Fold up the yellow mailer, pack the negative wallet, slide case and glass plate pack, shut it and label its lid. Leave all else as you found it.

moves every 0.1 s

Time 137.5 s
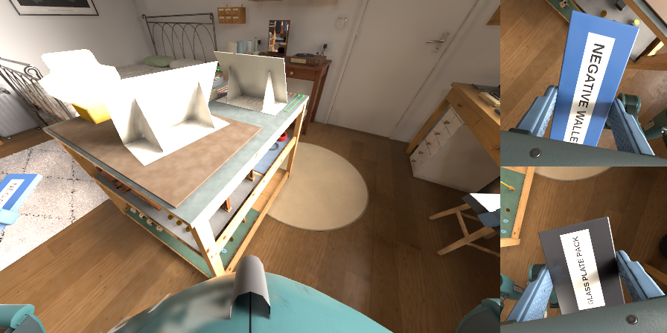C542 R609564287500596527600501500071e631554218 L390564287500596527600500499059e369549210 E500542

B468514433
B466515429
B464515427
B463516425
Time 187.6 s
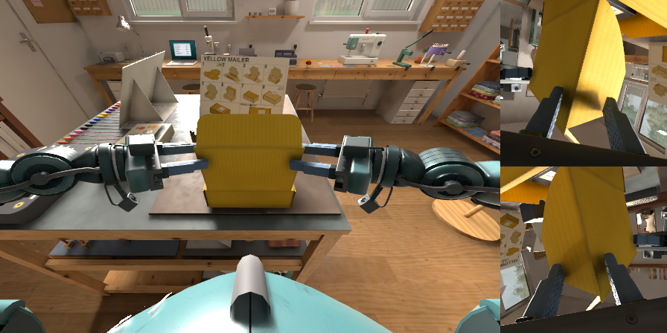C542 R522555319415524546453504412045e632531252 L475554320585523547453496588046e367533251 E500542

R493500511494500500500 L507500511494500500500
R494501510494500500500 L507501510495500500500
R496500506 L504501506497500500500
R498500502 L502500502
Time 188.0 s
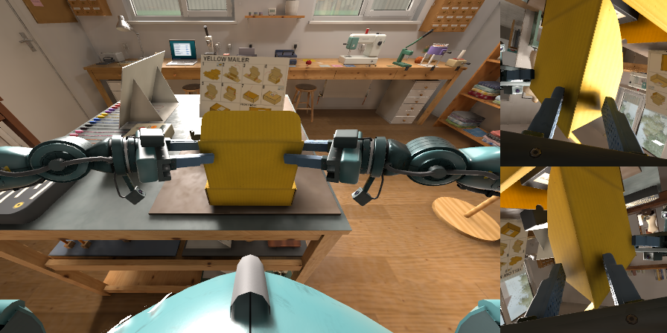C542 R520555323415527545453498412045e630527257 L477554323585526545453502588045e369529256 E500542

hold
hold
hold
R496504511492500499504 L503503512492501500504
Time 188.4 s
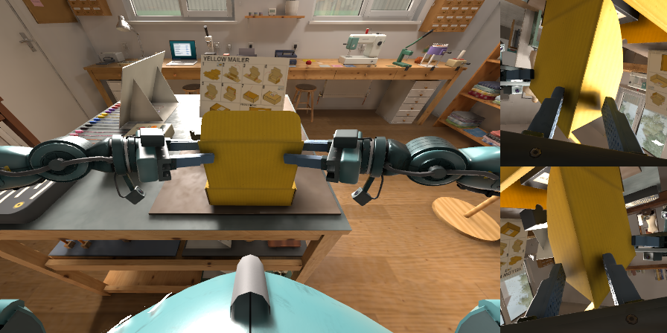C542 R520555323415527545453497412045e630527258 L477554324585527545453503588045e369529257 E500542

R494507522483501499500 L506506524483501500500
R495512526476500500500 L506510527476501500500
R498513524473500501500 L503512523474500500500
R500515520473500501500 L501514519474500500500
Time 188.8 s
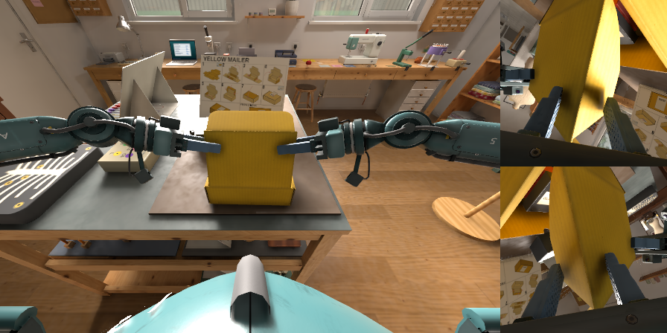C542 R518560334415541532453465419049e625528269 L479559335585541532453534582049e374528268 E500542

R500516518475500500500 L501515517474500500500
R500518516476500500500 L501517516475500500500
R500518514477500500500 L500517513477500500500
R502518511479500499500 L500517510480500501500
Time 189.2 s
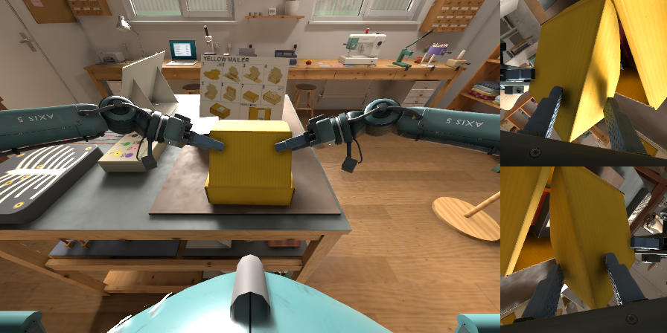C542 R518566340414549515453439436050e620530278 L479566341586550515454561564049e380528278 E500542

R503516509482500499500 L501515508482500501500
R504513506487501500500 L501511506487500500500
R504509504492501500500 L500507504492500500500
R503505502496500499500 L500503501
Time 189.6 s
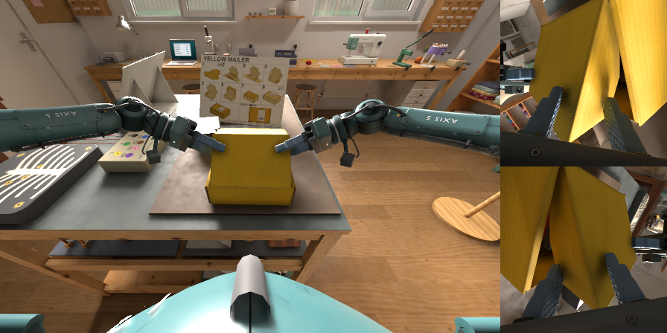C542 R519571342414551506453428448050e616531283 L479570343585552505454571552049e384529284 E500542

L500501501499500500500
hold
L501500500
L501500500500500500516
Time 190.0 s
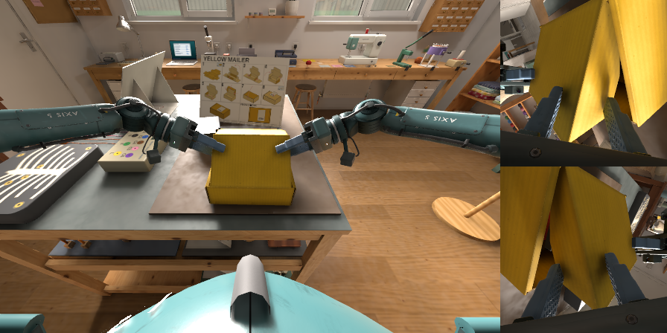C542 R520571342415552505453428448050e616531283 L479570343585552505454572552050e385529284 E500542

L501501502
L501502504
L501502505500501500500
R502500500500500500511 L501503505
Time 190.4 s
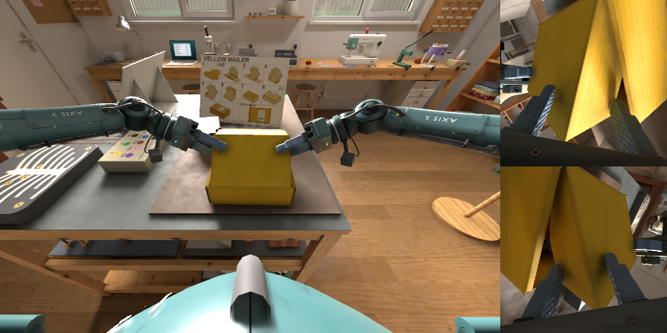C542 R520571342415552506453428448050e616531283 L479571345585552504454572552065e386529285 E500542

R509496500 L501507503
R515490500501500500512 L501512501
R515483504503498499500 L500516500
R512480510506495498500 L500517499
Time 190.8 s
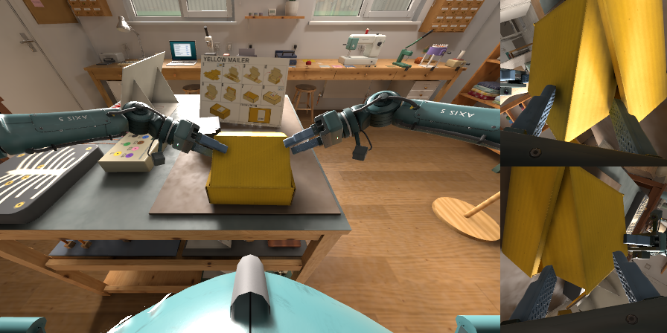C542 R526566344415552506453431445067e618530281 L479573346586551505454571553064e386531287 E500542

R504478515514489495500 L500517499
R496478516523482492500
R481485512528478490500
R469492508529477489500
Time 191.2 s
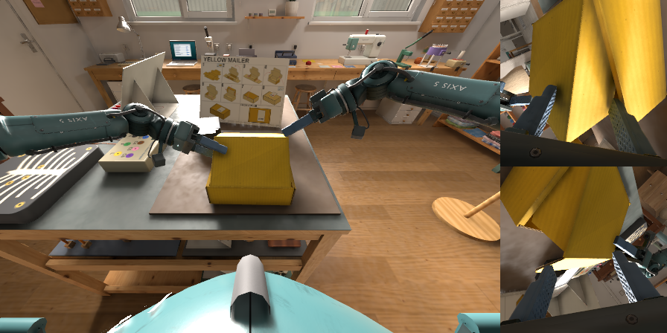C542 R521558349421561503467461414067e612526287 L479574346586551506455571554062e386531287 E500542

R463497506529478490500
R463500506529478491500
R465503505524481492500
R467506505518486493500
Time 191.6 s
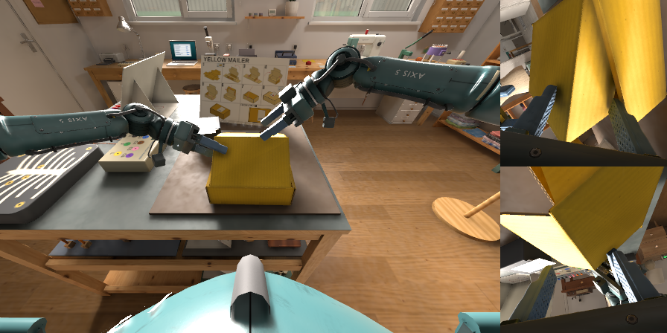C542 R505558350428569506494502400067e601522295 L479574346586551506455571554062e386531286 E500542

R473513505510493496500
R480518504502498499495
R490520503488500501500
R497518502477501501490
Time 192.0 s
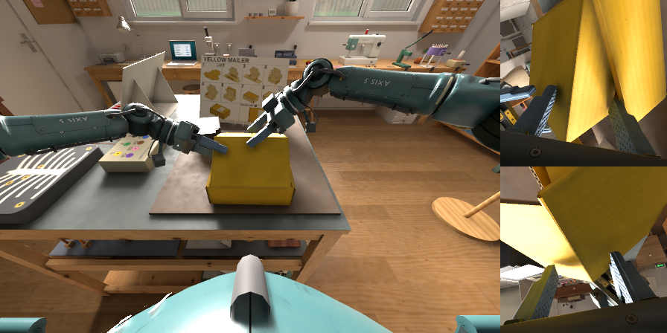C542 R498565352429571498498496400058e593524301 L479574346586551506454571554062e386531286 E500542

R500514500472500501500
R500511497471500501493
R500508496472500500500
R500507495473500500493
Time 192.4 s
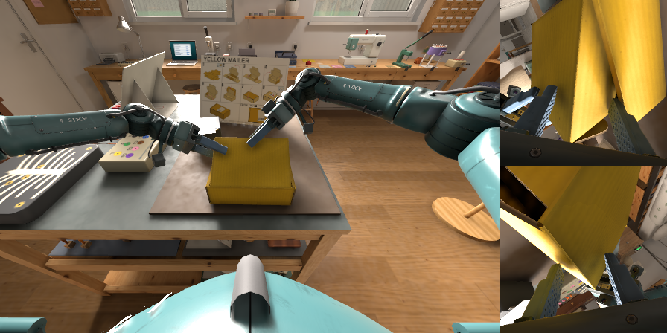C542 R498568350429563470498456410045e584531306 L479574346586551506454571554062e386531286 E500542

R500506494475500500500
R500505495478500500500
R500504497487500500500
R500503497495499500500
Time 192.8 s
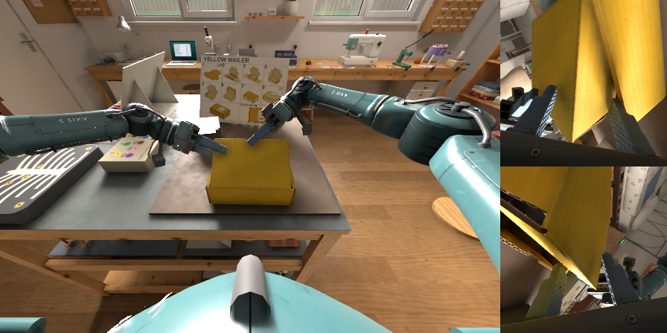C542 R498569349428554456498436424043e577536309 L479574346586551506454571554062e386531286 E500542

hold
R500503498
hold
R501505499496500499500
R501507499493500499500
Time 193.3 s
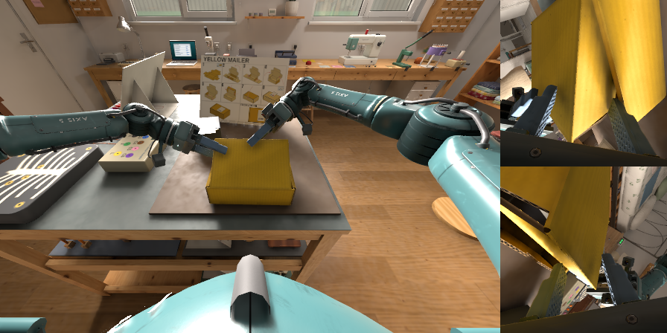C542 R498569349428553456498434425043e576536309 L479574346586551506454571554062e386531286 E500542

R501510499492499499500
R501511500492499499500
R501513500494499499500
R501513501496499499504
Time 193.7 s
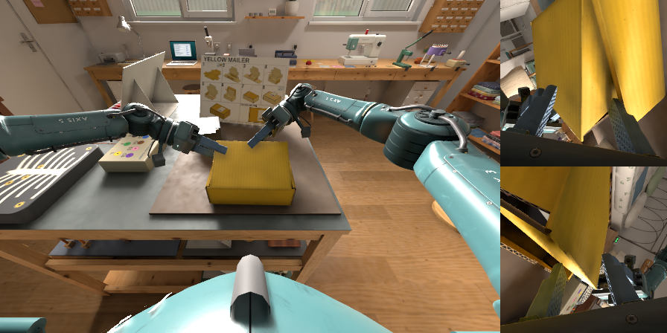C542 R498572350427549451499428431043e572540310 L479574346586551506454571554062e386531286 E500542

R501512502499499499500
R501510503503499499500
R500507503
hold
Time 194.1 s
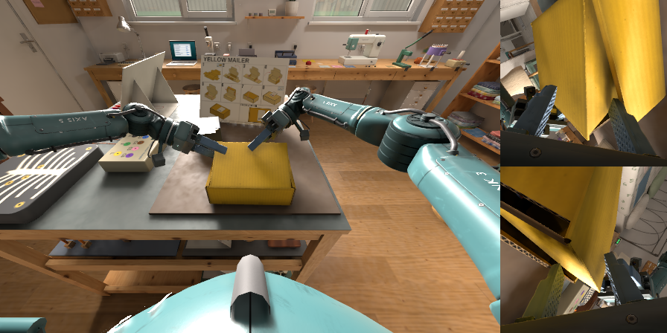C542 R498575351428550452499430429048e570541310 L479574346586551506454571554062e386531286 E500542

hold
hold
hold
hold
R500500503512500499497 L501507499
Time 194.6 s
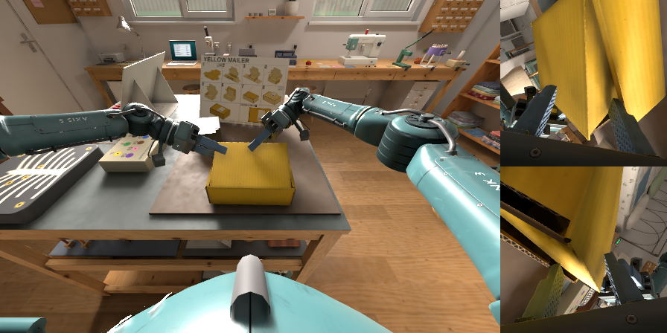C542 R498575351428551452499431428048e570541310 L479574346586551506454571554062e386531286 E500542

R500496506525500499500 L498500499
R500493507533500499500 L481496500
R501494507537501498506 L464492501500501501500
R501499505537501498500 L465491506505506506500
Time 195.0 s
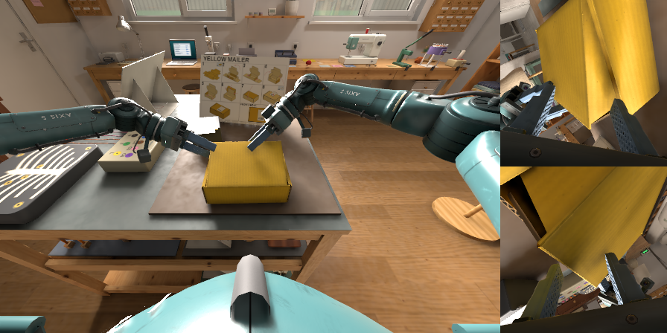C542 R498573353429568483497474403053e584532306 L470571346585553504454570555065e383531283 E500542

R501504505534500499500 L478491509511511512500
R502509505527500500500 L485491512514514516500
R501510502519500500500 L485491513514515516500
R500507500510500499500 L490494508509510511500e510486507
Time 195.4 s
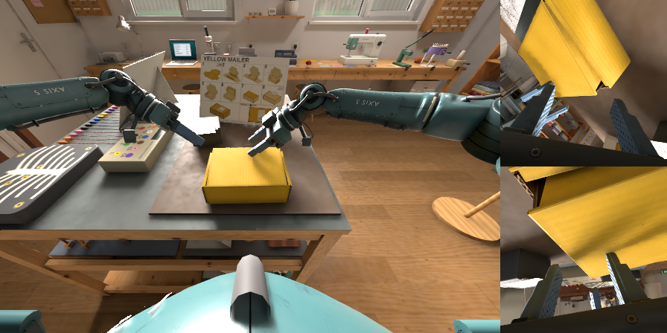C542 R498576355429570509497509400052e594529301 L463567351572569500455547576065e386525285 E500542

Le504492502
R500501500500500500497
hold
hold
hold
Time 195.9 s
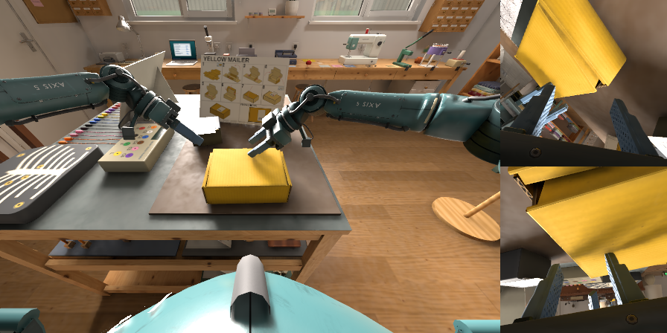C542 R498576355429570509497510401050e595529301 L463567351571570500455546577065e387523286 E500542

hold
hold
L500501501
L501502501
L501501500
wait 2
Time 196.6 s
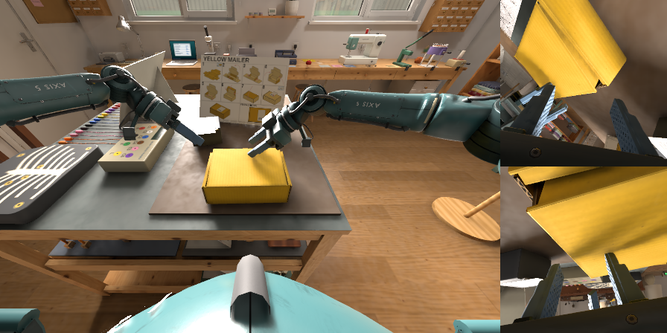C542 R498576355429570509497510401049e595529301 L463567351571570500455546577065e388523286 E500542

R500506500505499500500 L492496506508506509479
R500511500508499500500 L484490513515513518500
R500512500507500499500 L482487516518514523500
R500510500505500499500e501497499 L481489517520513524500
